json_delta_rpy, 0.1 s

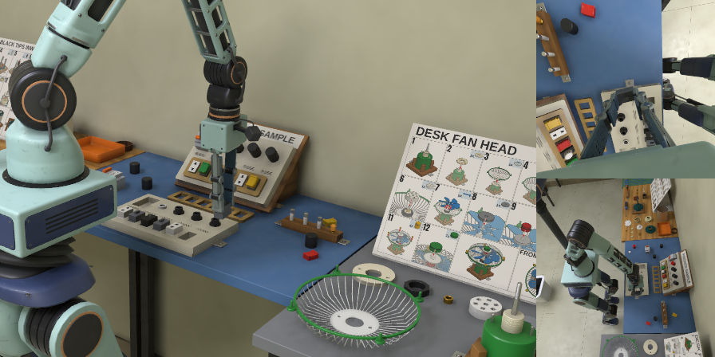R 384 -135 103, 1 -1 -100, -99 -12 -1, 31. Base. Camera -805 -987 704, 79 50 -35, 54 -84 5

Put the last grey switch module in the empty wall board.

{"arm": {"position": {"x": -15.1, "y": 13.2, "z": -5.3}, "rotation": {"roll": 0.0, "pitch": 0.0, "yaw": -2.0}, "grip": 0.00}}
